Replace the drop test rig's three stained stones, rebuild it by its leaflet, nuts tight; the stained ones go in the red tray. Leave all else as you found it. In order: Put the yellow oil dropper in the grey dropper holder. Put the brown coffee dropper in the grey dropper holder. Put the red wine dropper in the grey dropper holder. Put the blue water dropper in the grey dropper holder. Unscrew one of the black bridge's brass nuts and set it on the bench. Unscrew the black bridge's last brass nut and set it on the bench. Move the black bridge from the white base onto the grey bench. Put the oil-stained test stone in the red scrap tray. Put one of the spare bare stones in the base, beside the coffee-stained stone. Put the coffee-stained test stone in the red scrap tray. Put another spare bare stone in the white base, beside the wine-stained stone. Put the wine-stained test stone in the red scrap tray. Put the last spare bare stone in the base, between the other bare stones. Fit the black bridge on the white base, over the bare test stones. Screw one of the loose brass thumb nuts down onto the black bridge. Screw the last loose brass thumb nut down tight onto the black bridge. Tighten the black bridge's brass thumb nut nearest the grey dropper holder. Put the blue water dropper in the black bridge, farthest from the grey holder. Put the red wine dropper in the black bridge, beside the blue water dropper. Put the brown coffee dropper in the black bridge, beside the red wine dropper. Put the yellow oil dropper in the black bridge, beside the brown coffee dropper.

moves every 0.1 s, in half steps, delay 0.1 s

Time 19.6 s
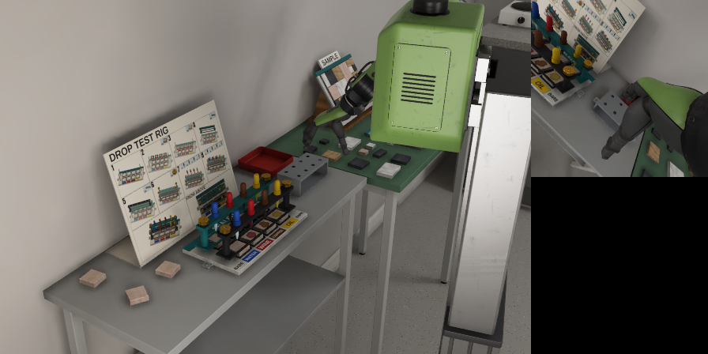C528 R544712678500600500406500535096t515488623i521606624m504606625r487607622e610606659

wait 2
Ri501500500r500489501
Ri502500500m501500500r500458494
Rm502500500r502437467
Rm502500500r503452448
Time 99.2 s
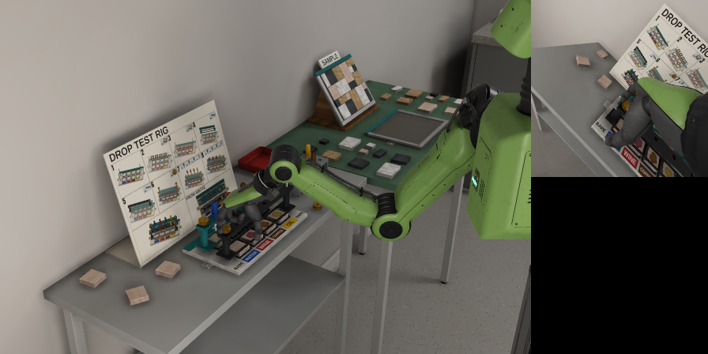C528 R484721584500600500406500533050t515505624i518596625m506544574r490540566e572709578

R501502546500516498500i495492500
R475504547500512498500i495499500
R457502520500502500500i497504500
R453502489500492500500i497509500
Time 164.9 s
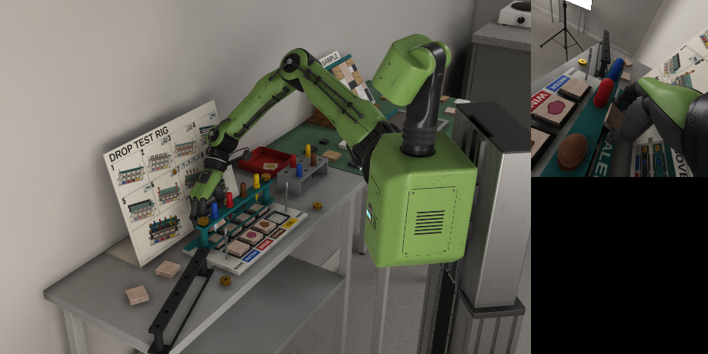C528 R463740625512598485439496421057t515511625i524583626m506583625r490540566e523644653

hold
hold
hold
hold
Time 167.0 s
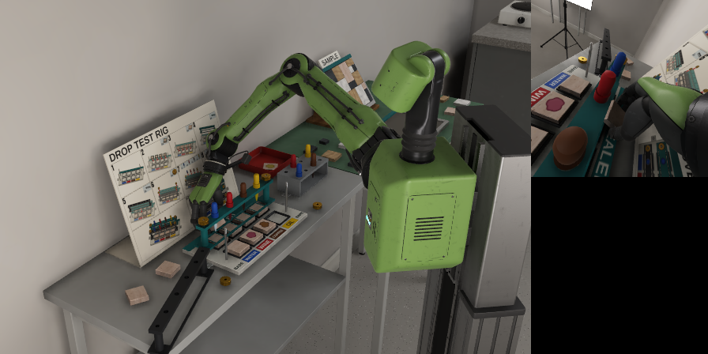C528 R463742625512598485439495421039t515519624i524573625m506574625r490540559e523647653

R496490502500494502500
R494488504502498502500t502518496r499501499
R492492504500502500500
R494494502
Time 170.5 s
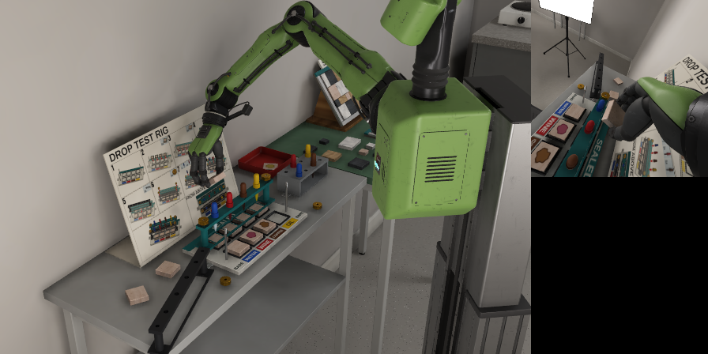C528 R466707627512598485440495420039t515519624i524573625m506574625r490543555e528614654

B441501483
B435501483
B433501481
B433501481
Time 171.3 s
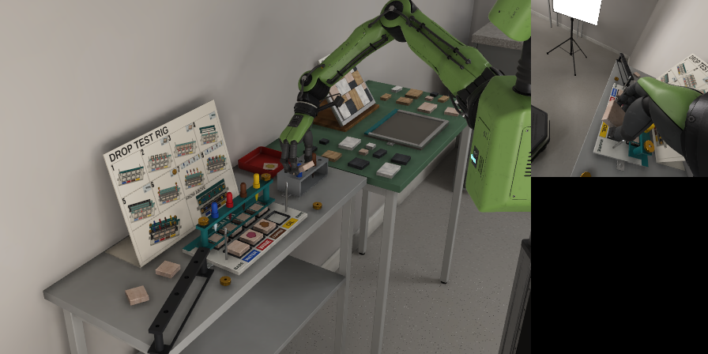C528 R526707641509598484432495427039t515519624i524573625m506574625r490543555e588614661

B477501495
B490500499
hold
hold
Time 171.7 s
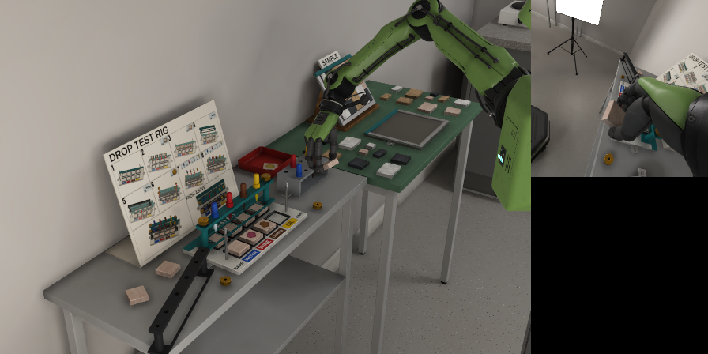C528 R539706643509598484431495428039t515519624i524573625m506574625r490543555e602614662

hold
hold
hold
hold
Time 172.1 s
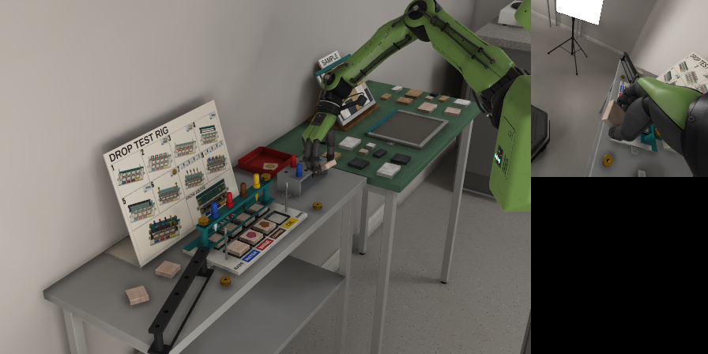C528 R538707643509598484431495428039t515519624i524573625m506574625r490543555e601614662

hold
R489506519504510506500
R482510541505522514500
R479514555507530518500
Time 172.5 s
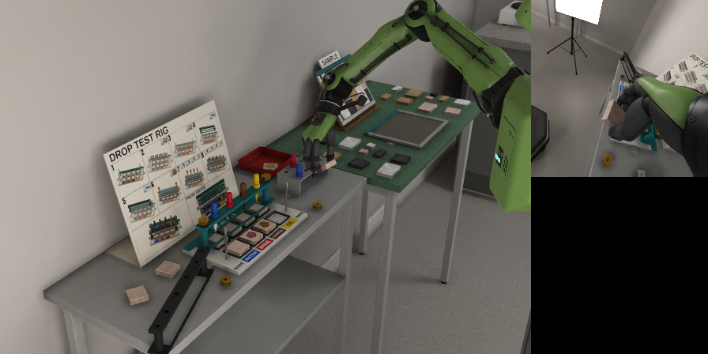C528 R537707644508599485429495429039t515519624i524573625m506574625r490543555e602615663

R479516559509532521500
R476514561509532521500
R478514561511534519500
R482512563511534519500
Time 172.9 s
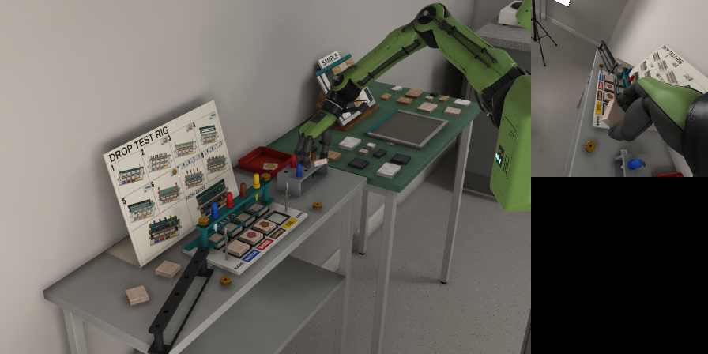C528 R532710656491599490417487446039t515519624i524573625m506574625r490543555e610621667

R484510563511534519500
R488508565511534517500
R488504563511534517500
R490502562513534517500
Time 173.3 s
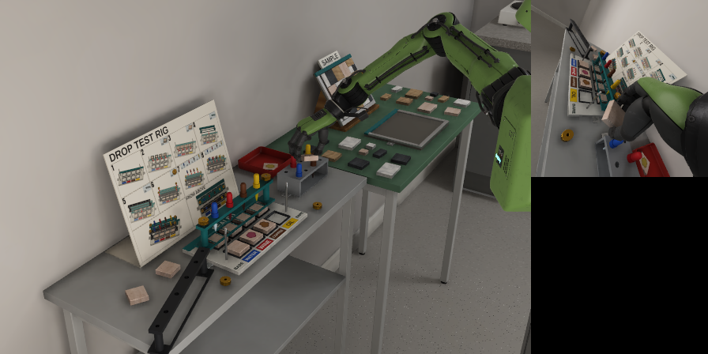C528 R528713670478598501408480466039t515519624i524573625m506574625r490543555e617627670

R493500560513534517500
R497500558513534517500
R499498554513536517500
R503500550511536515500
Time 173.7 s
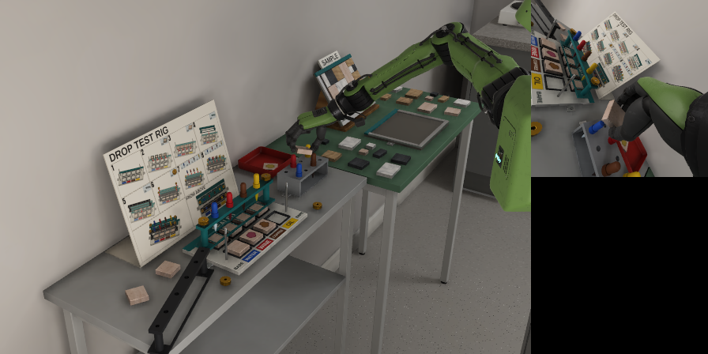C528 R526713683469594516405471487039t515519624i524573625m506574625r490543555e624634671

R505498548511536513500
R509498547511536511500
R511496545512536509500
R518498543512538509500
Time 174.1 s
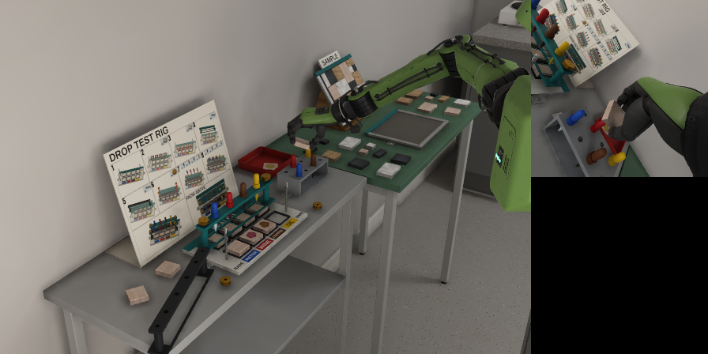C528 R527712694467589531408462509039t515519624i524573625m506574625r490543555e630642671

R522498541510538507500
R528500542508538504500
R530500540508538502500
R536504536508540500500
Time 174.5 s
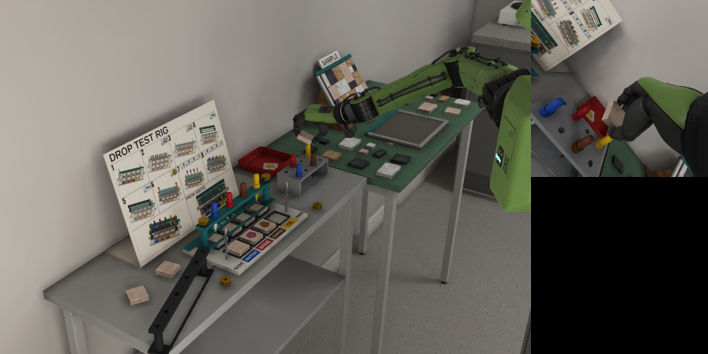C528 R532712704473585545415457530039t515519624i524573625m506574625r490543555e633650671

R538508530506540498500
R543512524504540498500
R545516519502538496500
R547520511500540494500
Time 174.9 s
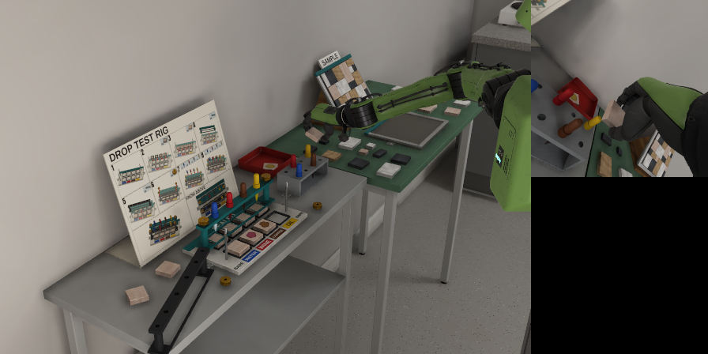C528 R540714711487583554426456551039t515519624i524573625m506574625r490543555e635659669

R550524501498540494500
R549530489494538494500
R547532481492538494500
R542536472488538491500
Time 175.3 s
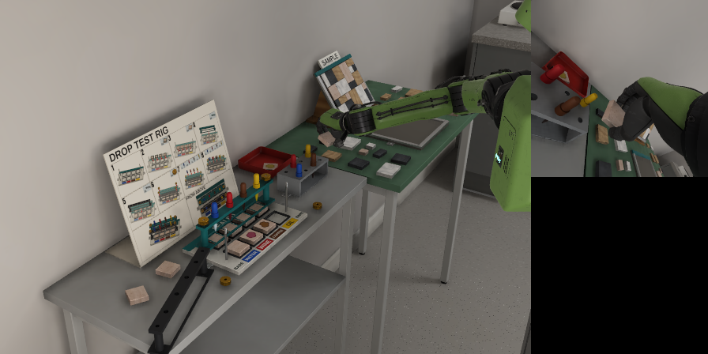C528 R551719711506584554441460570039t515519624i524573625m506574625r490543555e635669665

R536538466486536491500
R530540462482534491500
R526538459482534491500
R520536459480534493500
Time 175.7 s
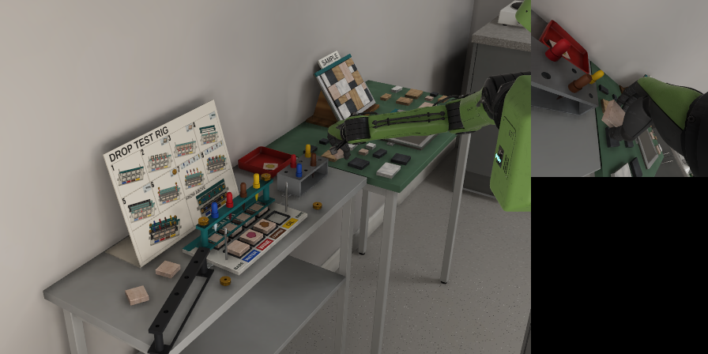C528 R559727704523588541459470586039t515519624i524573625m506574625r490543555e633681659

R514534461480534493500
R508532468480536495500
R501530478482534497500
R499532486486522497500
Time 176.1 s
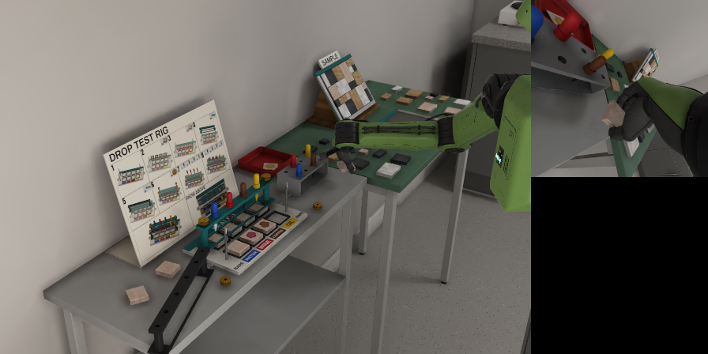C528 R563735696535591522481484597039t515519624i524573625m506574625r490543555e625690652

R500536492492506500500
R502532496496494500500
R502526500498486500500
R500518500500486500500
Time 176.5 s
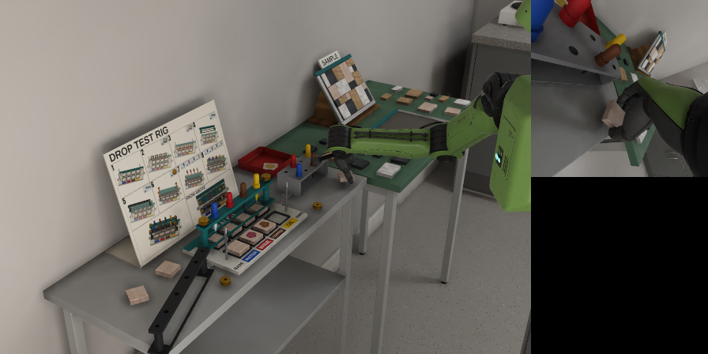C528 R563742693538592512489492599039t515519624i524573625m506574625r490543555e621694649

R500514498500488500500
R498508498500492500500
R498506500500494500500t500517496i499491498
hold
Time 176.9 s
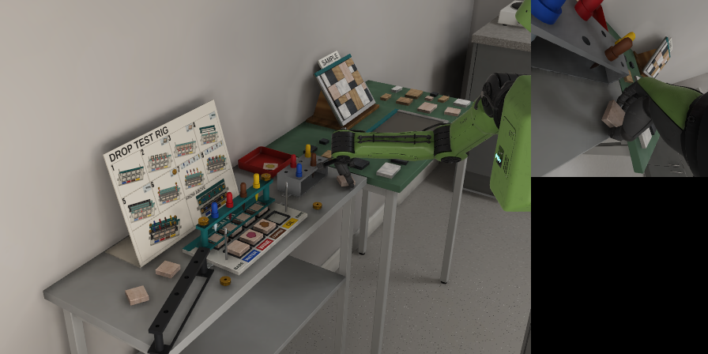C528 R563745694537592515480492598039t515519624i524573625m506574625r490543555e623694648

hold
R502502500
R502502500
Rt502513498i500494499m500494499
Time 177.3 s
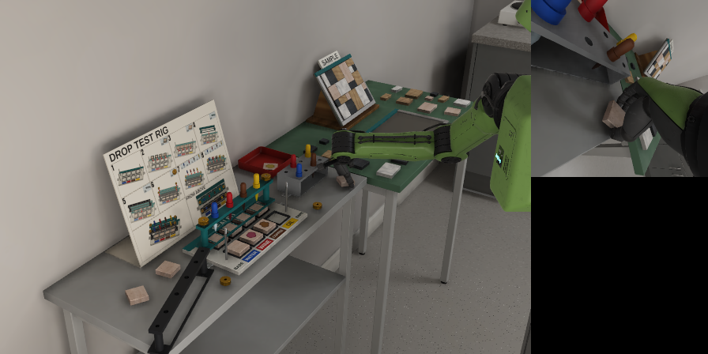C528 R563745694537592515479492597039t514519624i524572625m506574625r490543555e623695648

Rt501504500i500498500m500498500
Rt500499500i500501500m500501500
Rt500498500i500502500m500502500
Rt500497500i500503500m500503500
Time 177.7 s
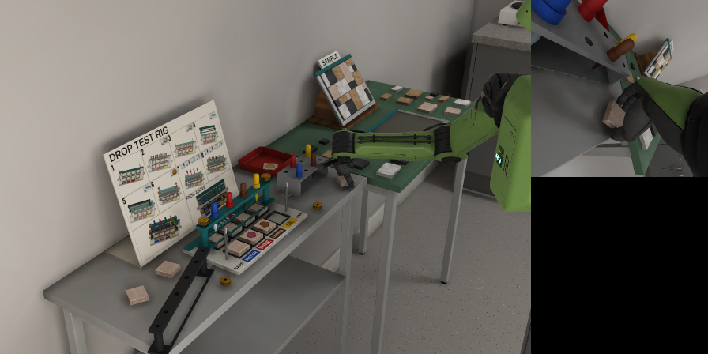C528 R563745693537592515479492598041t513518624i524573626m506575625r490543555e623695648

Rt500495500i500504500m500504500
Rt502493500i500507500m500505500r500498505
Rt502493501m500503500r500499505
Rt503493501r500499505
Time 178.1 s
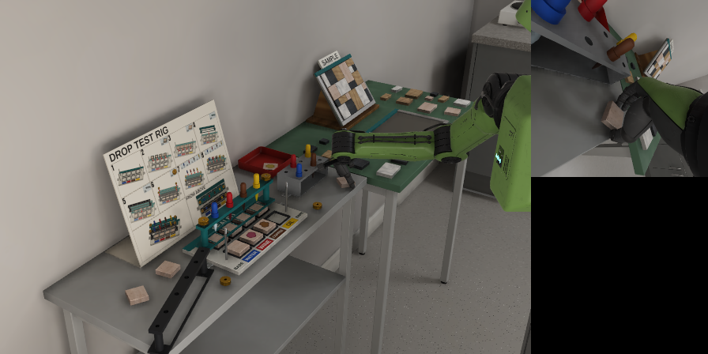C528 R563745694537592515479492598049t513515624i524579625m506580625r490542557e624695648

Rt504494501i499500500r500499505
Rt504495500r500499505
Rt505496500
hold
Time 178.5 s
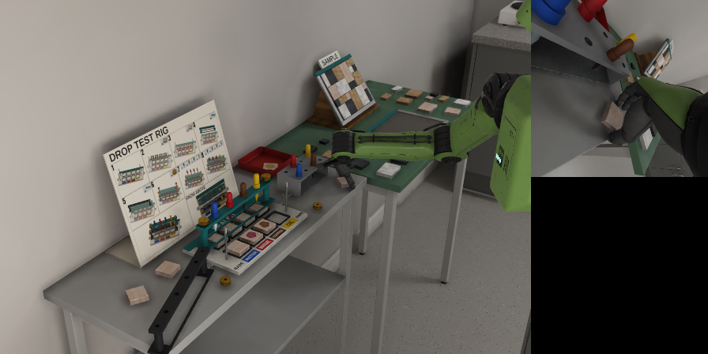C528 R563745694537592515479492597055t513512624i523581625m506581625r490540564e623695648

Rt505497500
Rt505497500
R502498500t506497500i500501500m500501500r500500501
R498476498504506502500
R494446498506514504500m500501500
R490416495508520504500t499501500
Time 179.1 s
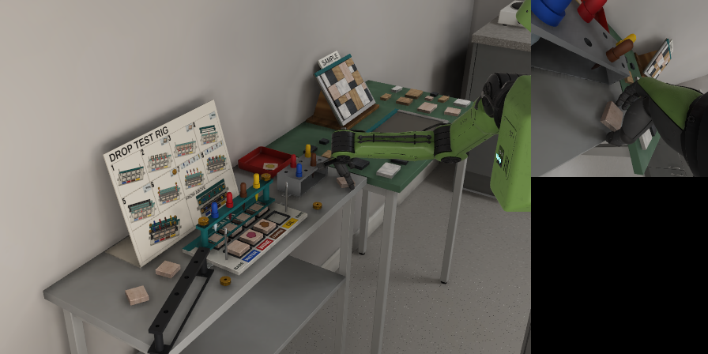C528 R563744693537592515480492598058t518509624i523582625m506582625r490540566e623694649

R485404489508522506500t497503500
R461418476501512512500t497503500
R434444460493498516500t498502500
R417462451487488519500
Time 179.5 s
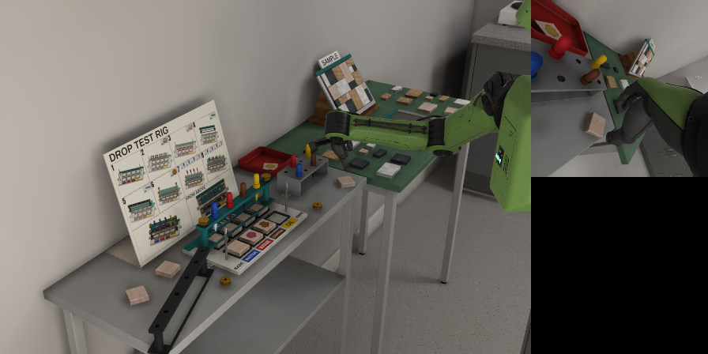C528 R558727691533593514493487599057t516511624i523582625m506582625r490540566e618690651

R411468447487486519500
R411470447487484521500
R413470447487484521500
R411470447489484521500
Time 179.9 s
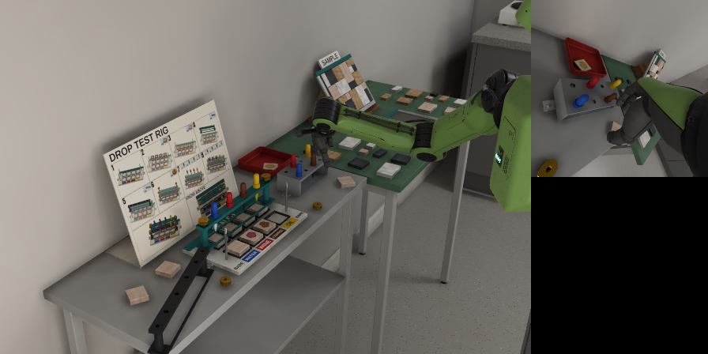C528 R540720680519598508485495599056t515511624i523582625m506582625r490540566e607692646

R413474447489484521500
R427490454491484520500
R444504465493486514500
R469508482498492508500
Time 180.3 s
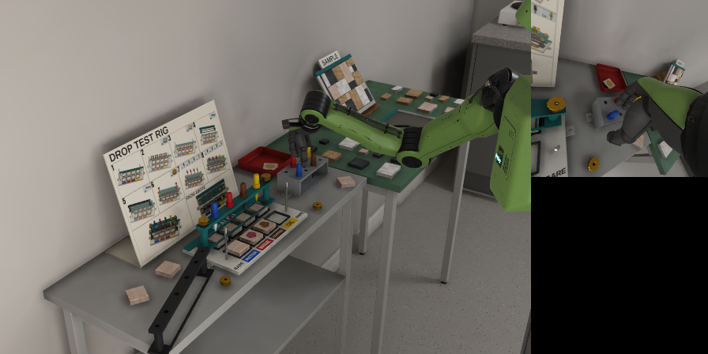C528 R523715670504600501475500597056t515511624i523582625m506582625r490540566e597693639

hold
R498500498500500502500
hold
hold
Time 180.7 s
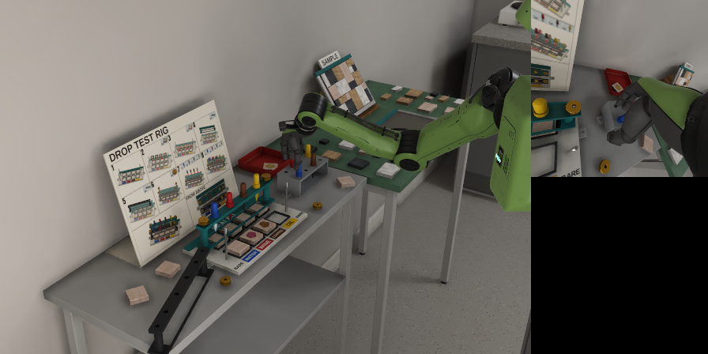C528 R519716668500600500471500596056t515511624i523582625m506582625r490540566e595694637

hold
B499500495
B495500482
B489500463
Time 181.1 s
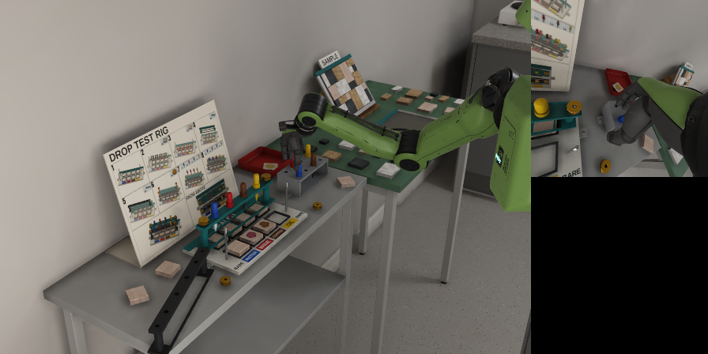C528 R519716668500600500471500596056t515511624i523582625m506582625r490540566e596694637

R506498502 B485501447
B483501437
R504498502 B483501438
R498500500500500500500 B485501448
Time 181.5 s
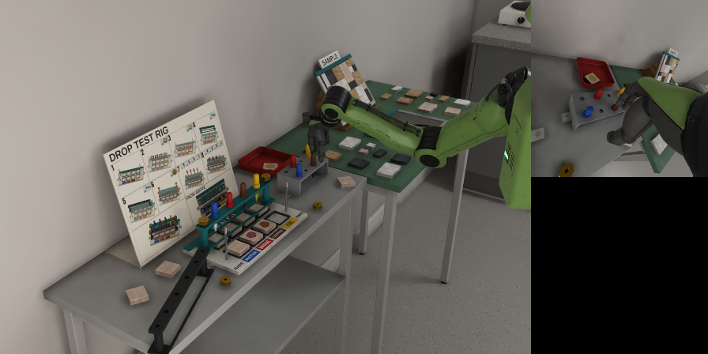C528 R542716684500600500484500599056t515511624i523582625m506582625r490540566e614694643

R496500498 B489500464
B495500484
R494502498
R494502498
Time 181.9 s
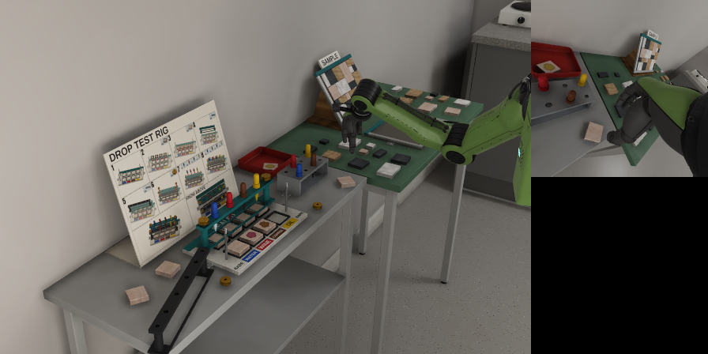C528 R563716695500600500496500600056t515511624i523582625m506582625r490540566e630694646

hold
hold
R504498500
hold
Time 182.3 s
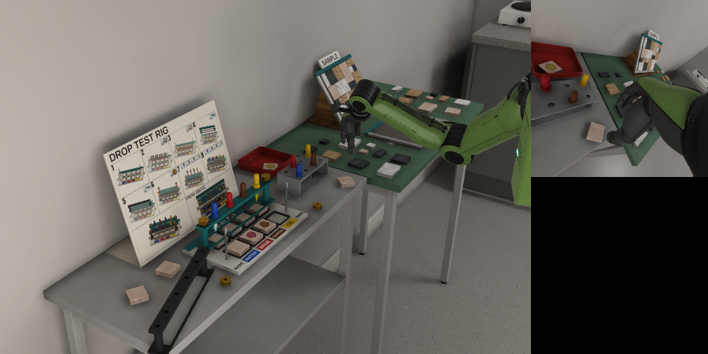C528 R562716694500600500495500600056t515511624i523582625m506582625r490540566e629694646

hold
R498528498500494500500
R498554498500490498500
R498578496500484498500
